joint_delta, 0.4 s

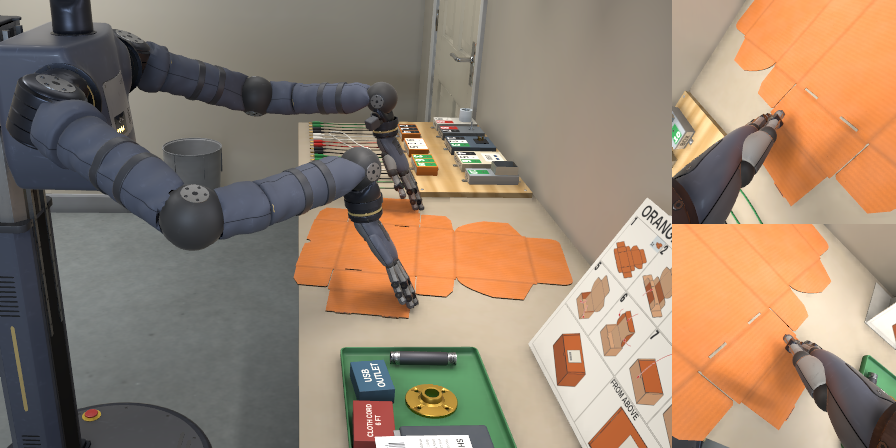R joints 68 36 -70 82 65 -87 42, 576 -199 877, -46 0 -89, 89 -1 -46, 30, tips 56 104 75, 26 140 101, 5 157 98, -17 145 97, -40 121 87. L joints 66 30 -55 59 59 -87 4, 637 266 877, -44 13 -89, -85 25 46, 31, tips 56 -104 74, 27 -144 97, 4 -156 98, -18 -145 97, -40 -122 87. Torso joints 684. Base. Camera 524 -1392 1505, 1 92 -40, 100 0 3

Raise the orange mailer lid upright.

R491532491573508493542499t500500500i500503496m500496505r500500500l500502497 L438590512687520467582497t500500500m501504505r500501501l499498497 B500500500
